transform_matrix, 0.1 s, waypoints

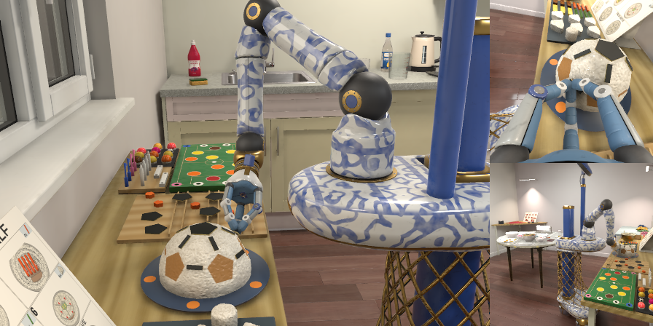R 346 86 81, 15 88 -45, 91 -30 -27, 1, tips 0 -8 146, 7 4 147, -8 4 146. Base. Camera 352 1041 536, -2 -95 -31, -100 3 -2
matrix: 0.374 0.915 0.153 0.346 0.372 -0.299 0.879 0.086 0.850 -0.272 -0.452 0.081; gripper: 0.001; thumb: 0.000 -0.008 0.146; index: 0.007 0.004 0.147; middle: -0.008 0.004 0.146
base: 0.000 0.000 0.000

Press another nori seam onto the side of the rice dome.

matrix: 0.373 0.915 0.156 0.350 0.373 -0.302 0.877 0.089 0.849 -0.269 -0.454 0.077; gripper: 0.000; thumb: 0.000 -0.006 0.146; index: 0.003 0.002 0.145; middle: -0.005 0.002 0.145
base: 0.001 0.001 -0.001
